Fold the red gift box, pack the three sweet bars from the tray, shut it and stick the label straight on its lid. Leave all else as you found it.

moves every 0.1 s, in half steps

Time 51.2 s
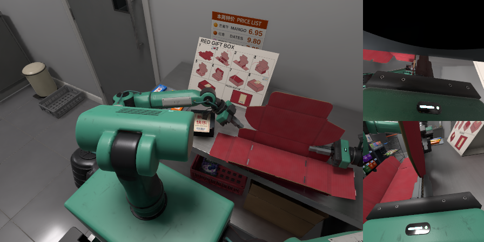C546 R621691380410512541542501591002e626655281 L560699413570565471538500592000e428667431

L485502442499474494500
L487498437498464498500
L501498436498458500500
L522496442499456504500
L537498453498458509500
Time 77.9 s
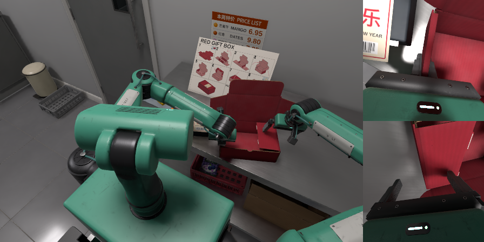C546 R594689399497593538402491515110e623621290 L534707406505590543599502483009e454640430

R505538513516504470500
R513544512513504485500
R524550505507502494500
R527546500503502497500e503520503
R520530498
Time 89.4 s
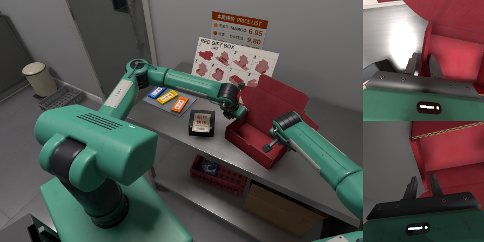C546 R594685379530592526436499577031e589618275 L554690423530592526565500424030e449632439

R488422462501528522500 L448438534490500512500
R505440456506546529510 L419470569489500515536
R513454456507554533500e507492458 L402488589489500515500
R514460458510556535500e506494462 L399492591489500515500
R515462458510558535500 L399494591489500515500
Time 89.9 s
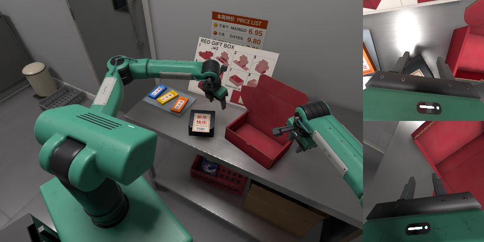C546 R596671368513596523478481596041e591613264 L531683443518597515565500424066e430630443

R517464457509558533500 L401496589489498515500
R519464457509556533500 L398502585490494512500e429504503
R516466462511552530500 L394508580492488510500e431504501
R509478476506532519500 L392522568493474508500
L391536556495462505500
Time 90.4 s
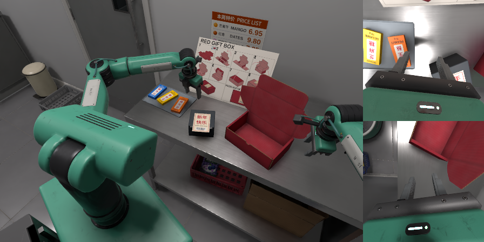C546 R600664360500596527523474594041e592613252 L503686464508599508575499434066e408632443

R498500498 L391548546498454502500
R500498498500500500500 L400550538498452502500
R499498496 L437530520500468502500
hold
hold
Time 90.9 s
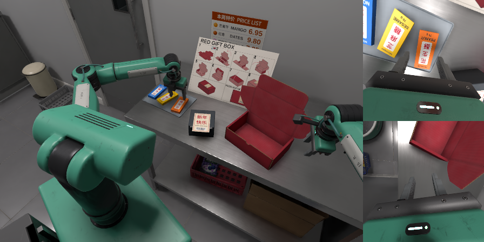C546 R600664360500596527523474594041e592613252 L486695471505599509590500457066e393637441

R502500498
L500498498
hold
R499498496
R501498494
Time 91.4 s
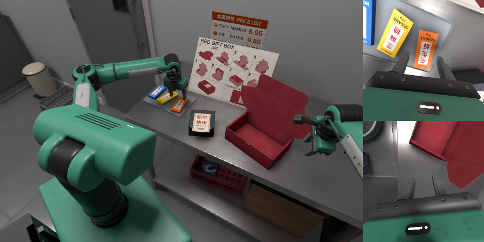C546 R600664360500596527523474594041e592613252 L486695470504599509590500456066e393637441

hold
hold
hold
L502526498500500500505
L506552499
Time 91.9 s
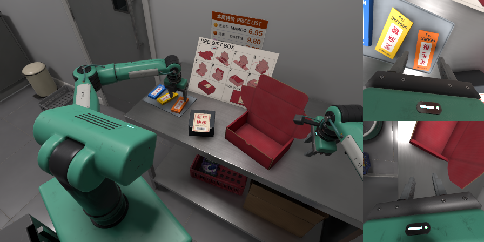C546 R600664359500596527523474594041e592613252 L486697470504599509590500456070e393637441

L506554499500502498500
L503542497e511504502
L502532498e509502502
L502524498
L499514496
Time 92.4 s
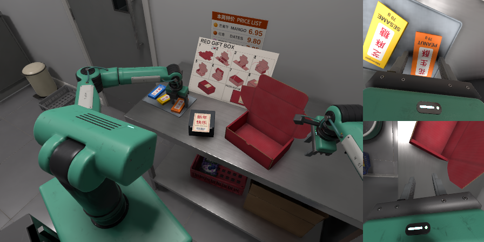C546 R600664359500596527523474594041e592614252 L487709471505599509590499455071e395640441

hold
hold
L500500498500498500497
hold
L499500496500500500497
R500498498
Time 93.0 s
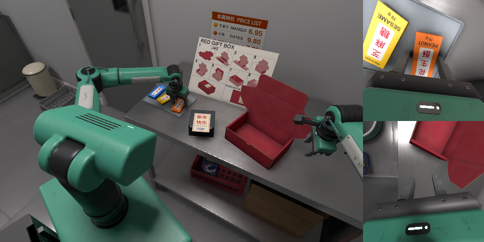C546 R600664359500596527523474594041e592614252 L487709471505599510590500456065e395640441

L499500496500500500497
hold
L499500496498500500497
hold
L502500498500500498497
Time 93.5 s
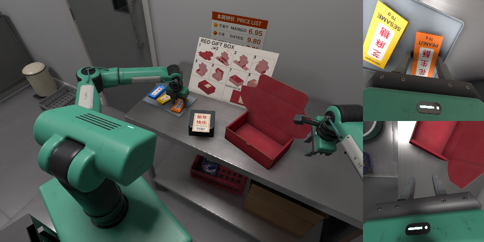C546 R600664360499596527523474594041e592614252 L487709471504599509590500456059e395640442

hold
L500500498500500500497
hold
L500500498500500500497
hold
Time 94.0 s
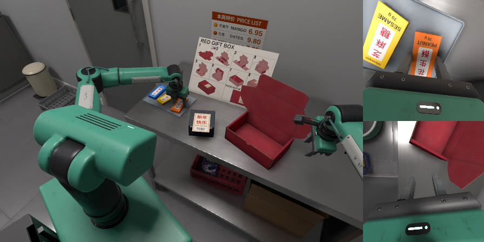C546 R600664360499596527523474594041e592614252 L487709471504599509590500456052e395640442

L501500496500500498500
hold
hold
L501460496
L509420494500506500500
L539404483502520500500
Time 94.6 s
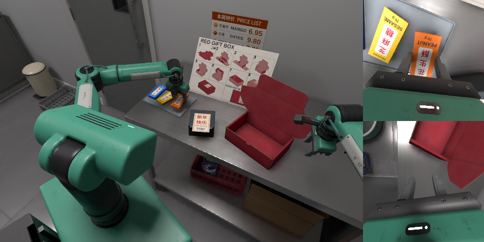C546 R600664360500596527523474594041e592614252 L489699470505599509588500453052e395638441

L573410468502536500500
L599424454500544500500
L610440441500544500500e598470508
L613456425500534498500e599474503
L606472412500520498500e600484499
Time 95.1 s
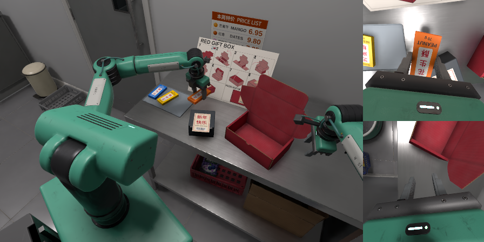C546 R600664360499596527523474594041e592614252 L513684458508599507568499427052e416631443

L602486402498510498500e603492494
L599496401e602492488
L599498399497500497500e601490482
L598498397497500497500
L597498397497500497500
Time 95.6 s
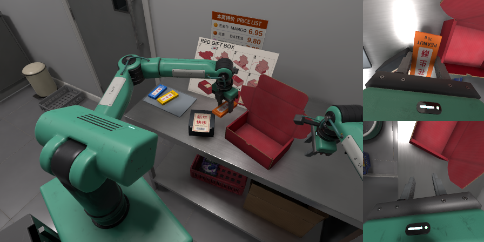C546 R600664359499596527523474594041e592614252 L544682429510599504565497424052e442628440

L597498397497500497500
L597498399495500497500
L599498399
L599498399498500498500
L595500400497500497500
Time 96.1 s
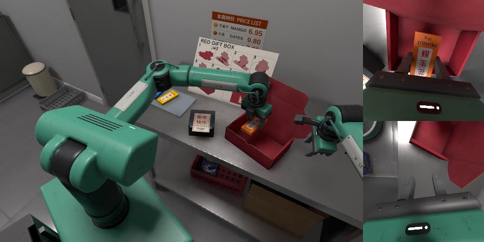C546 R600664359499596527523474594041e592614252 L571682402511599502565494424052e472628427

L583510409e590506434
L568520424e575510439
L537516455e548508459
L510506488e515510486
Le505504497
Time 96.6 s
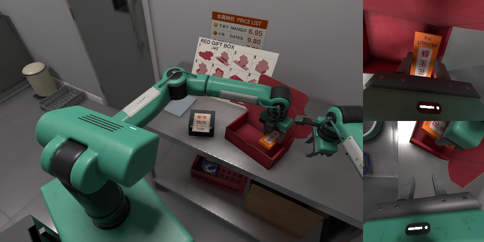C546 R601664359499596527523474594041e592614251 L584686389512599502565493424052e487630415

hold
hold
L516512517
L531530532
L525554523
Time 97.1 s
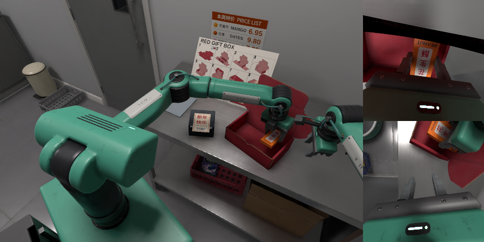C546 R600664359499596527523474594041e592614251 L588690393513599501565493424052e489632414

L511568506
L503572495
L501566494
L499552496
L498538498498498500500
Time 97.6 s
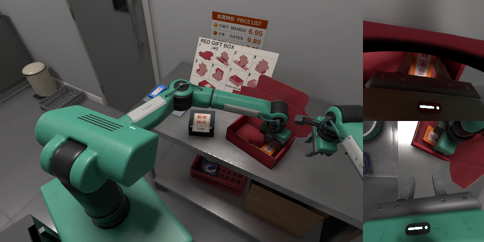C546 R600664359499596527523474594041e592614251 L589708393513599501565493424052e491641412

L498518500
L498506498500500500500
hold
hold
L495496495500496498500
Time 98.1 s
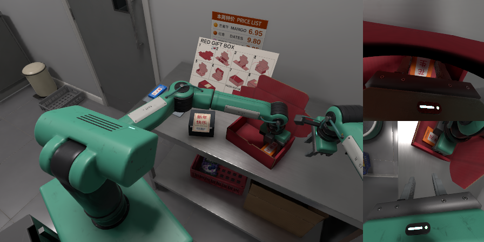C546 R600664359499596527523474594041e592614252 L589709393512599502565493425052e492642411

L494492489500494498500
L488496484498496500500
L485500487
L488500492
L493500497500498500506
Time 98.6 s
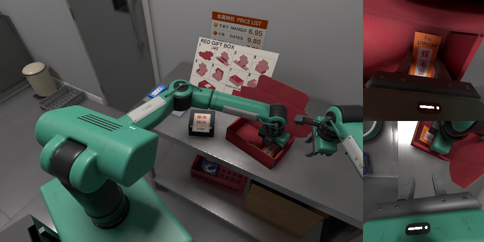C546 R600664359499596527523474594041e592614251 L588709390512599502567493426052e491642412

hold
L496500501500500500500
hold
L496492501
L495452503
L491406506
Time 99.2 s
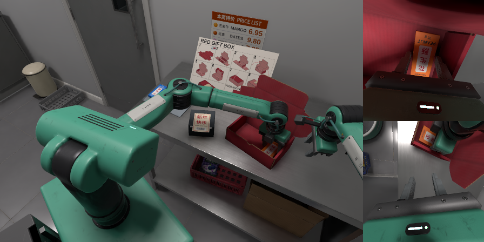C546 R601664359499596527523474594041e592614251 L587702391512599502568493427058e490640413

L484382510
L473388518
L445424551502500500500
L417464579502500502512
L398488598
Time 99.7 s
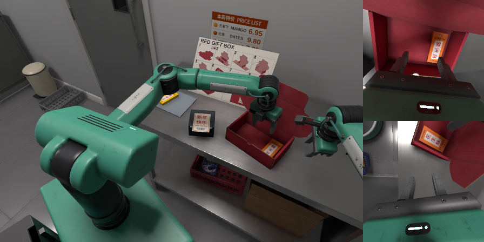C546 R600664359499596527523474594041e592614251 L574682403512599503568494427070e479628422

L396496598502500502500e400498567
L394498598e400496558
L396498596503500503500
L396500596
L398500596503500503500
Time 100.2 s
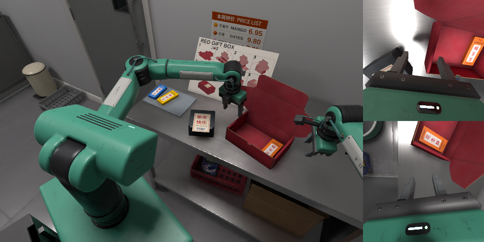C546 R600664359499596527523474594041e592613251 L546682429510599504568496427070e450628438

L398498596
L398498596502500502500
L396498598502500502500e407506516
L396500596503500503500e410502509
L395502592503500503500
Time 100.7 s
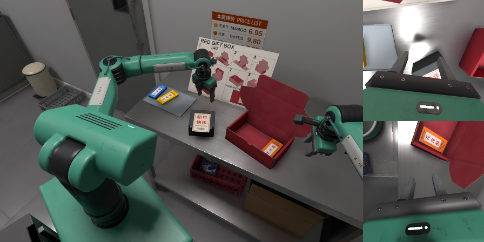C546 R600664359499596527523474594041e592614251 L521682453509599505568498426070e422630443

L394508586502502502500
L389516581502502502500
L385524574502502502500
L384530568502504502500
L383532566e417516483
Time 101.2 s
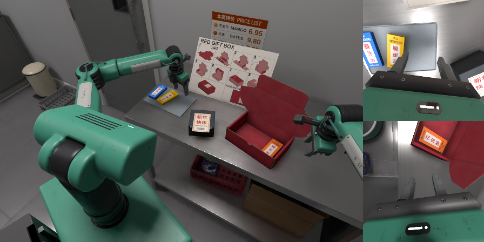C546 R600664360499596527523474594041e592614252 L488689476508599506565499424070e397635442

L385532566502504500500e424514482
L392528560502504500500e432512480
L432518535
L476504511500500502500
L502498498
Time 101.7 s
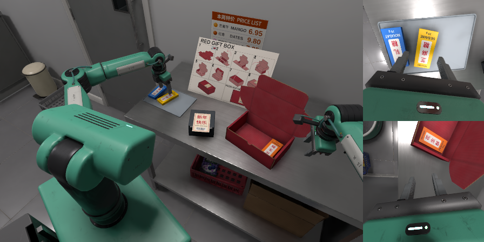C546 R600664360500596527523474594041e592613252 L469695486508599506564499423070e382638438

hold
hold
L499496496
L499494494
L503494493
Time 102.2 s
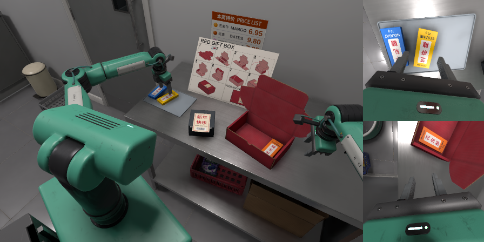C546 R600664360500596527523474594041e592613252 L469694486508599506564500423070e382638438

hold
hold
hold
L502526498
L504552499
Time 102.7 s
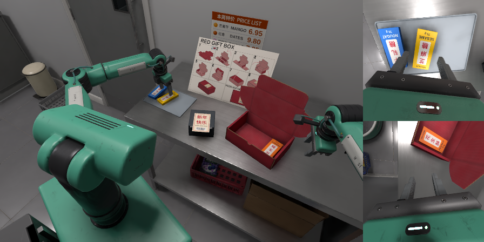C546 R600664359500596527523474594041e592613252 L470698486508599506564500423070e383638438

L504556499
L504542499
L502532498
L499526496
L499514496
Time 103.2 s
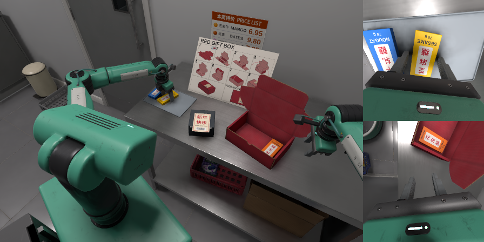C546 R600664360500596527523474594041e592613252 L470709486508599506564500423070e384641438

L500504498
hold
L500498498500502500497
L499496496500502500496
L499496496502500500497
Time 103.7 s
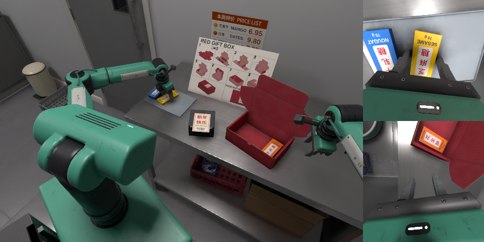C546 R600664360500596527523474594041e592613252 L471709486508599506563500423064e384641438

hold
L500498498500500500497
hold
L500498498500500500497
hold
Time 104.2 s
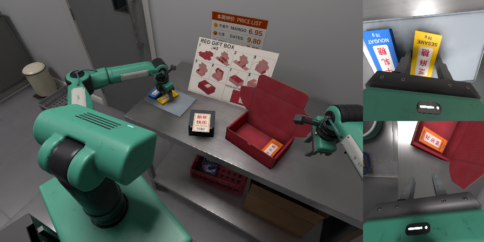C546 R600664360500596527523474594041e592613252 L471709486508599506563500423058e384641438

L500496498500500500497
hold
L499496496500500500497
hold
L500498498500500500497
hold
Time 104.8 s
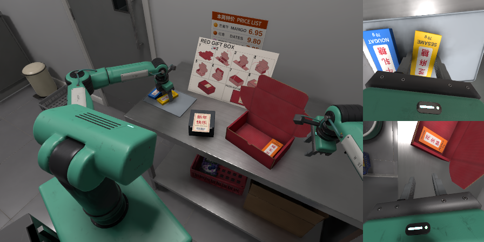C546 R600664360500596527523474594041e592613252 L470709486508599506563500423052e384641438

hold
hold
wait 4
L502460498
L509424492502500500500
L537416474502498500500
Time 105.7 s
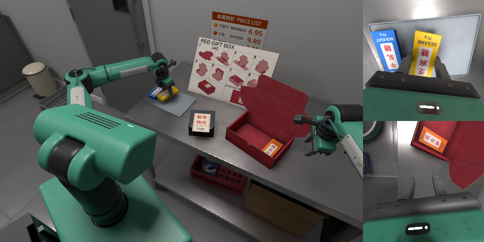C546 R600664360500596527523474594041e592613252 L472700485508599507564500423051e384640438

L568430455500496500500e548478514
L594444443e572474519
L607454436500496500500e584474519
L610460431500496500500
L609460427500496500500
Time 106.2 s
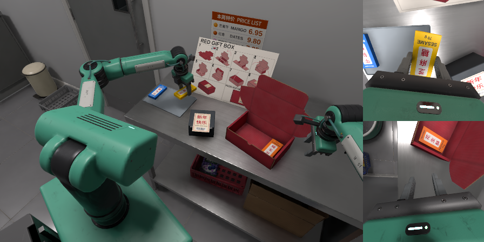C546 R600664360499596527523474594041e592614252 L499687470508599507566501425051e401633442

L606466424
L606476420500498500500
L602486415500498502500
L599492411e603482492
L597496410502500502500
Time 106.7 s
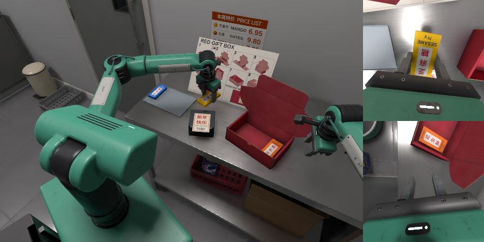C546 R600664360499596527523474594041e592614252 L527682448506599509568502427051e427629443

L597496410
L597500410502500502500
L597498410502500502500
L597498408502500502500
L593500410502500502500
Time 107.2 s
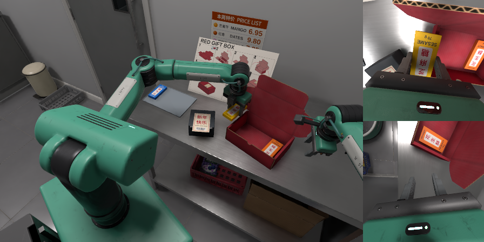C546 R600664359499596527523474594041e592614252 L551682427504599511568506427051e457627435

L583512419
L567522430e582506454
L536516459
L509504486
L496498501500500500500
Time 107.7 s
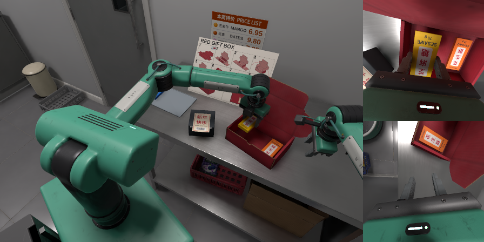C546 R600664359499596527523474594041e592614251 L566686413503599512568507427051e473627426

hold
hold
hold
hold
L496498501
L494498501
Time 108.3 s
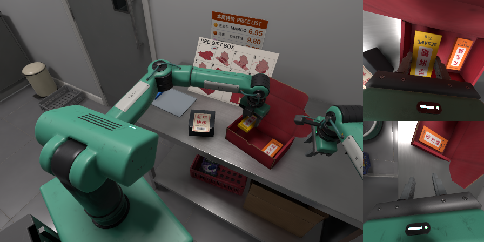C546 R600664359499596527523474594041e592614251 L566686413503599512568507427051e473627426

hold
hold
hold
L496526501
L493554504500502500500
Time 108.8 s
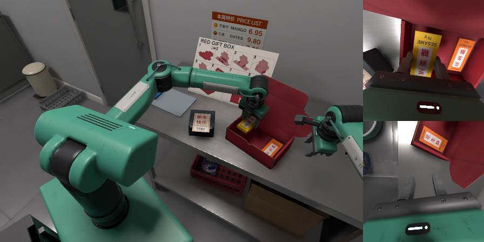C546 R600664359499596527523474594041e592614251 L566690413503599512568507427051e473628427

L491570506
L491566508
L493556506
L495544503
L494536501
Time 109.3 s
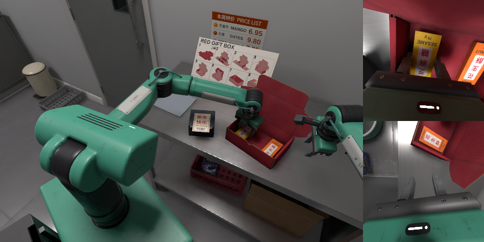C546 R600664359499596527523474594041e592614251 L564705415503599512567507426051e472637428

L494530501
L496516501
hold
hold
L498500500500500500506
hold
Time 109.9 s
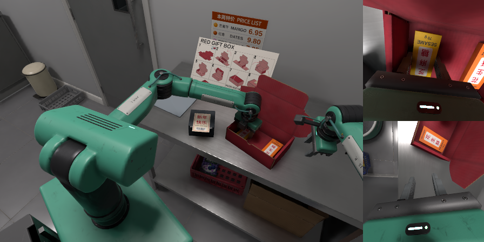C546 R600664359499596527523474594041e592614251 L564709415503599512567507426057e472639428

hold
hold
L498474498
L501430496
L501396496
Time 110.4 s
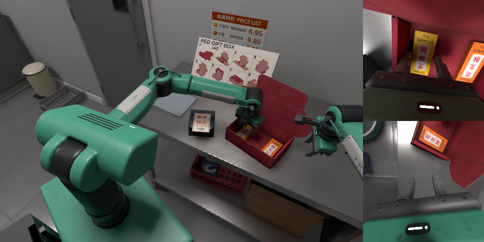C546 R600664359499596527523474594041e592614251 L564700415503599512567507426057e472636428

L497388497
L477404517500502498500
L443436549
L418468575498500498514
L404488588497498497500e401500546
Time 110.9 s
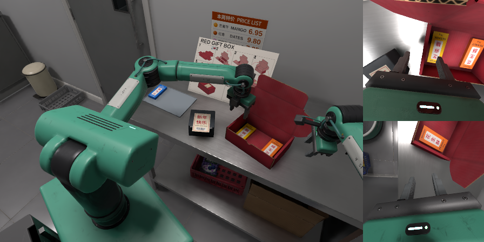C546 R600664359499596527523474594041e592614251 L552682426505599511567505426071e460627433

L401496591497500497500e398500540
L402498589
L404496588498500498500
L405498590
L404498588498500498500
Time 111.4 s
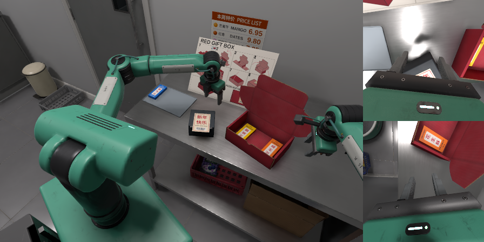C546 R600664359499596527523474594041e592614251 L526682450507599508567502426071e431628442

L402500587500498498500
L400504585500496498500
L399508581500494500500e418510499
L396512578500492500500e423508496
L393516574500490500500
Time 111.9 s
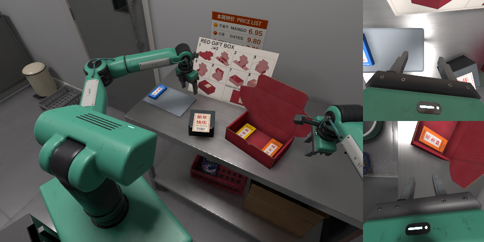C546 R600664360499596527523474594041e592614252 L502684470508599507570500428071e406632443

L391520573500488500500
L392522570500486500500
L392520570500486502500
L393520572502488502500
L394522570502488500500
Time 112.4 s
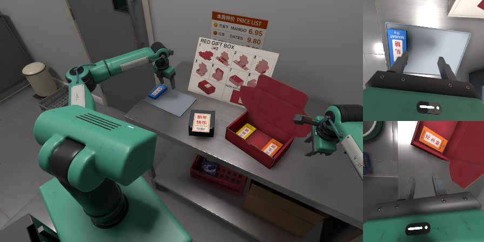C546 R600664360499596527523474594041e592614252 L469691492507599508578500438071e387637439

L392522570500486500500e458504485
L415516553500490502500
L460504525
hold
hold
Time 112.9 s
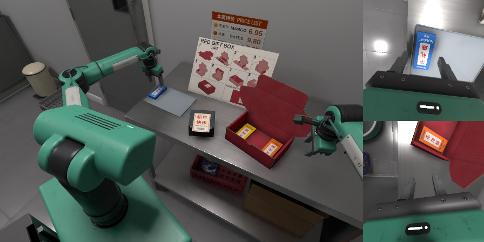C546 R600664360499596527523474594041e592614252 L455694501506599508582500442071e380638437

L501496496
hold
hold
L501496496
hold
